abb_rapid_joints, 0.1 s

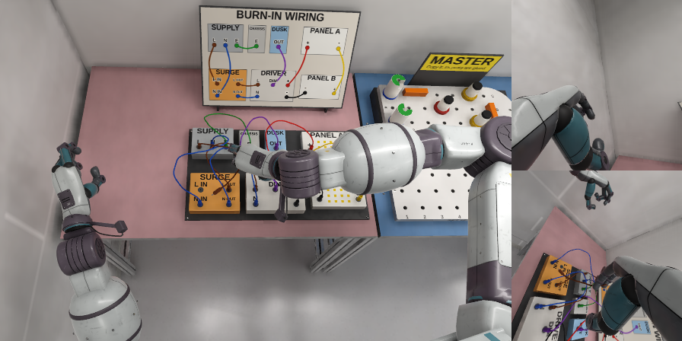R joints 100 36 -89 124 49 -78 35, 612 3 285, 30 -32 -90, 67 74 -4, 63, tips 21 23 153, 33 96 155, 11 117 155. L joints 18 24 16 114 31 -33 20, 739 430 279, 82 -23 -52, -57 -35 -75, 28, tips 24 -25 133, 25 -92 135, 9 -54 93. Torso joints 551. Base. Camera 216 197 1201, 38 -18 -91, -28 -96 7
T_ROB_R: MoveAbsJ [100.0,36.3,-88.8,124.4,48.9,-78.4,34.7], vmax, fine, tool0;
T_ROB_R: g_MoveTo 63.2;
T_ROB_R: Set_thumb [21.5,22.8,153.2];
T_ROB_R: Set_index [33.4,96.2,154.7];
T_ROB_R: Set_middle [11.4,116.5,155.4];
T_ROB_L: MoveAbsJ [18.4,23.6,15.8,113.7,31.2,-33.3,19.7], vmax, fine, tool0;
T_ROB_L: g_MoveTo 27.9;
T_ROB_L: Set_thumb [24.4,-24.6,133.0];
T_ROB_L: Set_index [24.7,-91.6,134.9];
T_ROB_L: Set_middle [8.7,-54.1,92.6];
Set_torso [551.2];
Set_base [0.0,0.0,0.0];

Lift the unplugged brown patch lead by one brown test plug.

T_ROB_R: MoveAbsJ [101.0,46.0,-87.9,131.6,49.9,-77.5,33.5], vmax, fine, tool0;
T_ROB_R: g_MoveTo 57.0;
T_ROB_R: Set_thumb [21.6,20.5,153.2];
T_ROB_R: Set_index [33.4,99.9,154.2];
T_ROB_R: Set_middle [7.8,94.0,151.5];
T_ROB_L: MoveAbsJ [18.6,23.7,15.9,113.8,31.2,-33.5,19.8], vmax, fine, tool0;
T_ROB_L: g_MoveTo 27.7;
T_ROB_L: Set_thumb [24.4,-24.4,133.0];
T_ROB_L: Set_index [24.7,-91.7,134.9];
T_ROB_L: Set_middle [8.7,-54.0,92.5];
Set_base [0.1,0.2,0.0];
